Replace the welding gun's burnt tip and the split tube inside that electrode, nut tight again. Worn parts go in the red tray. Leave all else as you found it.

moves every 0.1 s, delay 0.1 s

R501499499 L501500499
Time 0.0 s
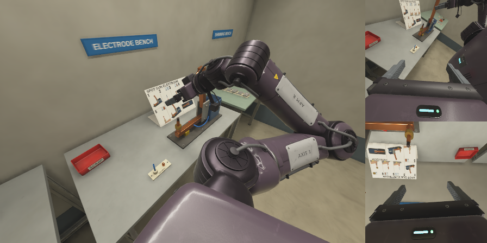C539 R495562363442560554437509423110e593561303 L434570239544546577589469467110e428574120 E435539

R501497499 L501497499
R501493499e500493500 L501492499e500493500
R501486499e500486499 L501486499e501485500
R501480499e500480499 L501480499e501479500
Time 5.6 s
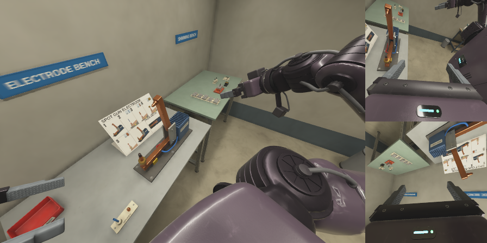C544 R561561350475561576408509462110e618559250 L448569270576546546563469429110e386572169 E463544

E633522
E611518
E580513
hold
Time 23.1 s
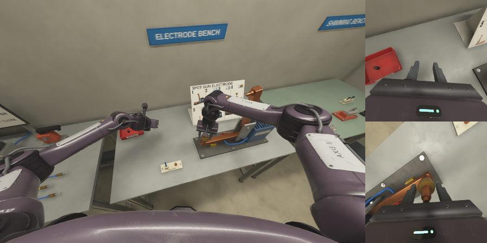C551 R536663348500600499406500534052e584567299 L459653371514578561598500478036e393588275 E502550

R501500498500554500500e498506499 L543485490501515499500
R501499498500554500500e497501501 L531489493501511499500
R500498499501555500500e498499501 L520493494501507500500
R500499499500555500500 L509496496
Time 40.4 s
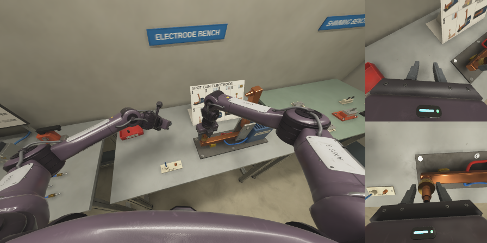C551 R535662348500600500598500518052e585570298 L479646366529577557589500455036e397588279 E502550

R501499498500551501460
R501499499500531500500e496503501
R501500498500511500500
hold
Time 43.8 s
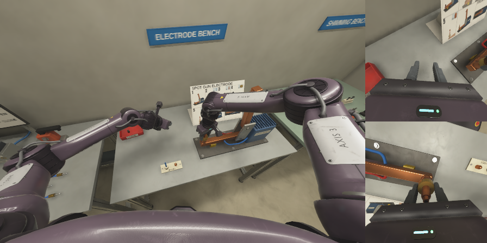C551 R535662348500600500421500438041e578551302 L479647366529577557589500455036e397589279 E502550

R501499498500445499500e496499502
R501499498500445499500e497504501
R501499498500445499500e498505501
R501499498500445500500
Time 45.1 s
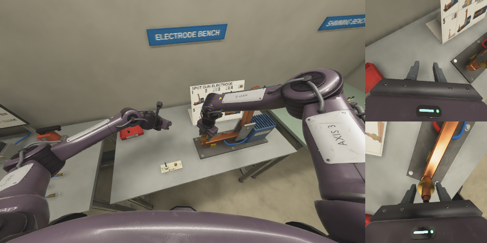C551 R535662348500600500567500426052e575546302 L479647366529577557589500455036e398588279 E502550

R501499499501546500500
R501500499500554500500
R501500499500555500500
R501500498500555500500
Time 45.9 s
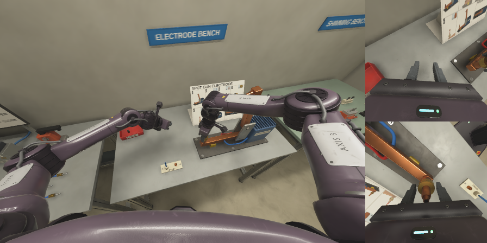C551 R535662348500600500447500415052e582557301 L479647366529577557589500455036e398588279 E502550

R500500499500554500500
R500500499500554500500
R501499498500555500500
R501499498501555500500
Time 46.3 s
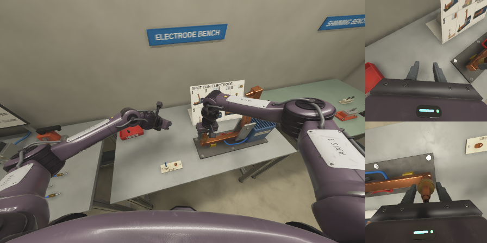C551 R535662348500600499402500482052e583563300 L479647366529577557589500455036e397588279 E502550

R500499499501555500500
R500500498500555500500
R500500498500555500500e497504500
R500499499500554500500e496501501
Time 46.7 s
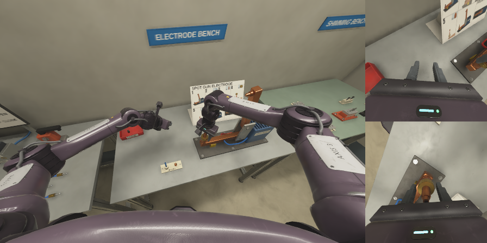C551 R535662348500600500428500569052e584569298 L479647366529577557589500455036e397588280 E502550

R500498499500554501500e498499501
R500500498500555501500
R501500498500555500500e497501501
R501499498500555500500e496499502
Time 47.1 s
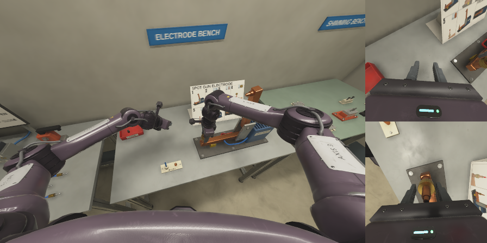C551 R535662348499600500502500600052e585569298 L479646366529577557589500455036e398588279 E502550

R500498499501555500500e496499502
R500500498500555500500e496501501
R501500499500555500500e496501501
R501499499500555500500e496502501
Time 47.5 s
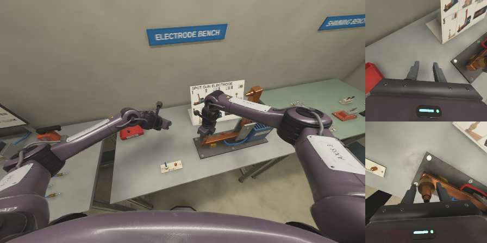C551 R535662348500600500569500573052e585569298 L479646366529577557589500455036e397588279 E502550

R500499499500555501460
R500499498501555501460
R501499498500551500460
R501499498500531500500
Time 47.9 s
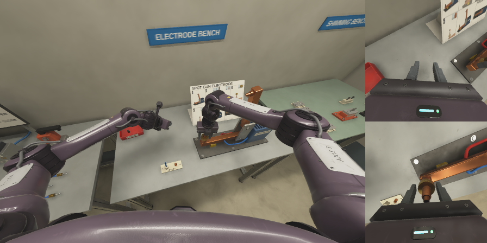C551 R535662348500600500599500487052e585572297 L479647366529577557589500455036e398588279 E502550

R501500498500511500500
R501499499500502500460e497497502
R501499499500500500490
R501499499500499500490
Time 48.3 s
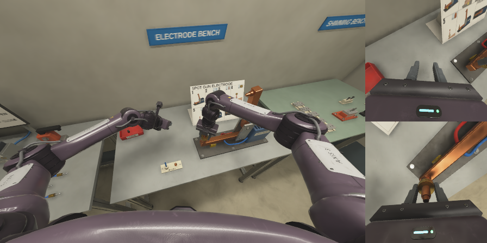C551 R535662348500600500592500460041e585573297 L479646366529577557589500455036e398588280 E502550

R501499499500499500490
hold
hold
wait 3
R501498499500493500500
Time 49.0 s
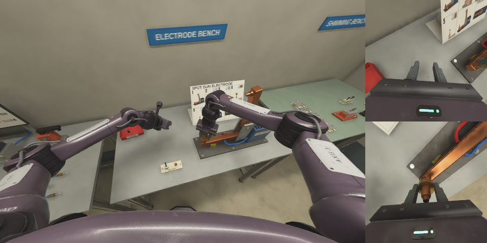C551 R535662348500600500592500460041e585573297 L479646366529577557589500455036e398588280 E502550

R501497499500482500500
R501496499500467500500e497485505
R501496499501454500500e496480507
R500496499501447500500e495483506
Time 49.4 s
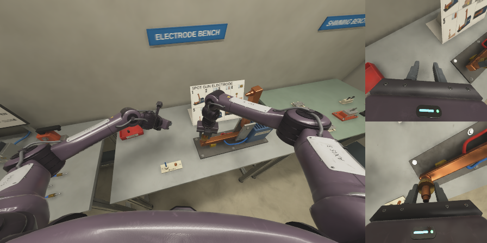C551 R535661348500600500600500496041e585570298 L479646366529577557589500455036e398588279 E502550

R500496499500446500500
R500496499500446500500
R500496499501446500500
R500496499501446500500e494485504
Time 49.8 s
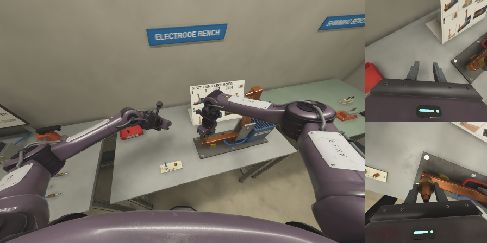C551 R535662348499600500578501563041e584564299 L479646366529577557589500455036e397588279 E502550

R500496499500447499500
R500496499500447499500
R500496498500446500500
R500496498500446500500
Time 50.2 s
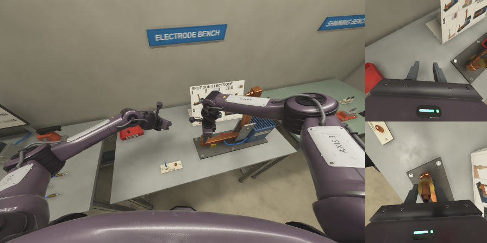C551 R535662348500600499497501600041e582559300 L479647366529577557589500455036e397588279 E502550

R500496498500446500500
R500496498500447500500
R500496498500447500500
R500496498500446500500
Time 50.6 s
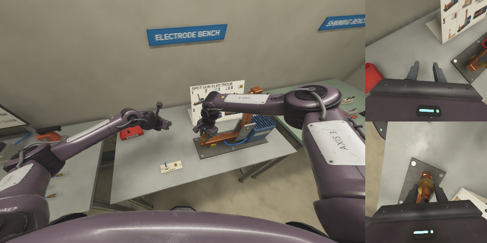C551 R535662347500600499425500567041e580554301 L479647366529577557589500455036e397588279 E502550

R500496498500446500500
R500496498500447500500e495496501
R501496498500447500500e498503501
R501496498500446499500e499504501
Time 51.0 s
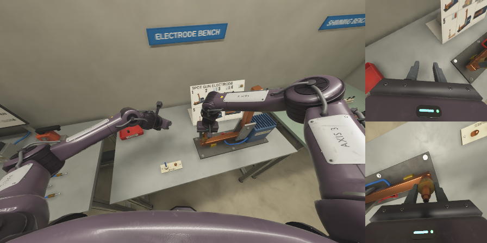C551 R535661348500600500400500502041e578549302 L479646366529577557589500455036e397588279 E502550

R501496498500446499500e496499502
R501496498500446500500e496499501
R501496498500447500500e498499501
R501496498500447499500e496501501
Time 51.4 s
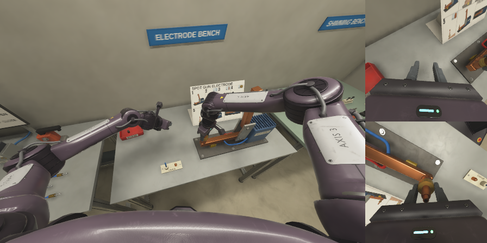C551 R535662347500600500439500421041e578550302 L479647366529577557589500455036e397588279 E502550

R501496498500446499500e497501501
R501496498500446500500e499500501
R501496498500447500500e496496501
R501500498500447500500
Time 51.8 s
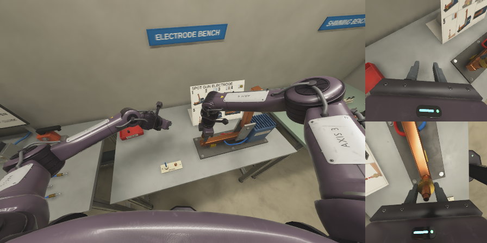C551 R535661348500600500515500401041e579550302 L479647366529577557589500455036e397589279 E502550

R501501499500450499500
R501498500500469499500
R501499499500489500500
R501499498
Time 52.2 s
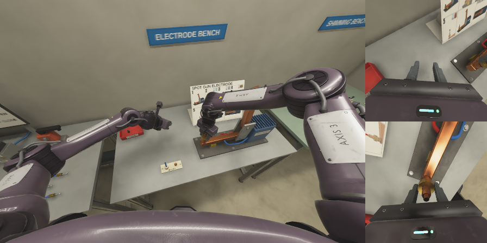C551 R535661348500600500567500426041e576545302 L479646366529577557589500455036e398588279 E502550

hold
hold
R501501499
R501502499500500500511
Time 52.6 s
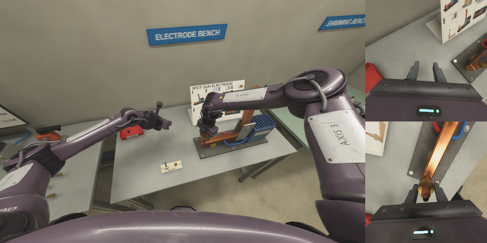C551 R535661348500600500567500426041e576545302 L479646366529577557589500455036e397588279 E502550

R501501499
hold
hold
R500499498500502500500
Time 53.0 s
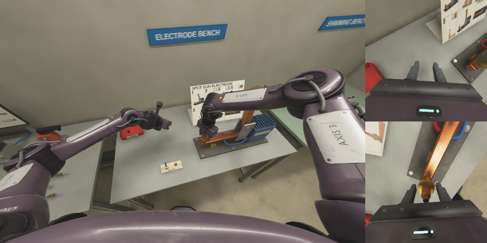C551 R535661348500600500567500426052e576545302 L479646366529577557589500455036e398588280 E502550

R500497498500508500500
R501494498500515500500
R501491499500519500500
R501489499500519500500
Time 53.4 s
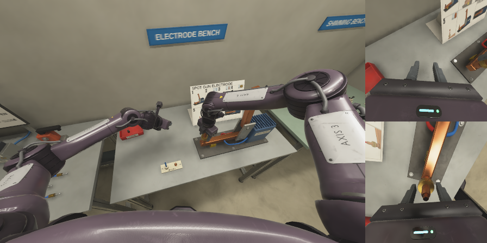C551 R535660348500600500555500416052e576546302 L479646366529577557589500455036e398588279 E502550

R501489499500519500500
R501492498500518500500
R500496498500511500500
hold
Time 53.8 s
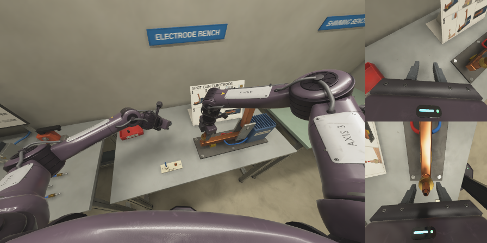C551 R535656348501600500530500405052e579545302 L479646366529577557589500455036e398588279 E502550

hold
R501499499501500500460
R501499499501500500460
R501499499500500500460
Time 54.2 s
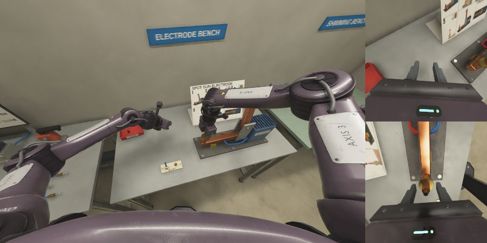C551 R535656348501600500529500404052e579546301 L479646366529577557589500455036e398588279 E502550

R500499498
hold
R500499499500500501460
R501499499
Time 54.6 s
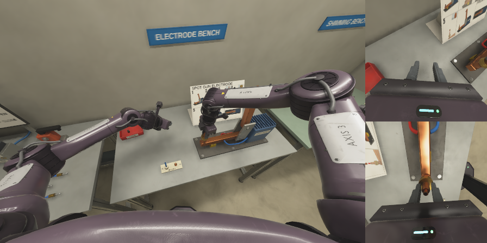C551 R535656348501600500529500404020e579546302 L479646366529577557589500455036e398588279 E502550

hold
hold
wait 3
R501496498
R501493498
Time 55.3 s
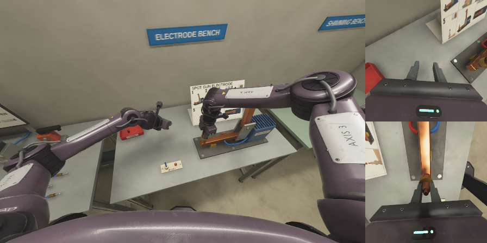C551 R535656348500600500529500404019e579546301 L479646366529577557589500455036e398588279 E502550

R501492499
R501494498
hold
R501497499500498499500
